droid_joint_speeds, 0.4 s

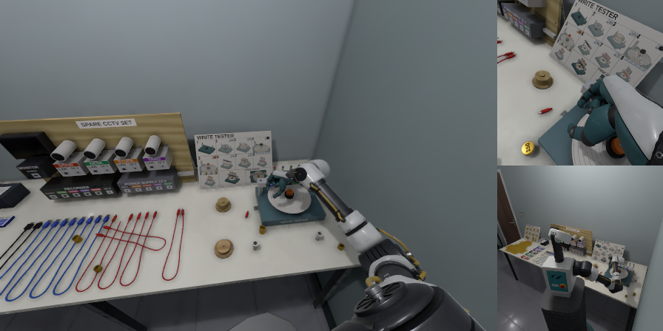R joints 11 45 97 65 -63 6, 505 -377 168, 4 39 -92, 99 7 8, 20, tips 15 22 124, 15 72 125, 6 43 74, -10 40 66, -21 40 59. Torso joints 423. Base. Camera 70 -45 738, 70 -35 -62, -45 -89 0

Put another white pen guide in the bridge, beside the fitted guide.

[-0.45, -0.29, 0.74, -0.59, -0.23, -0.10, 0.79, 0.000, 0.000, 0.000, 0.000, 0.000, 0.000, 0.000, 0.000, 0.000, 0.000, 0.000, 0.000, 0.000, 0.000, 0.000, 0.000, 0.000, 0.000, 0.000]
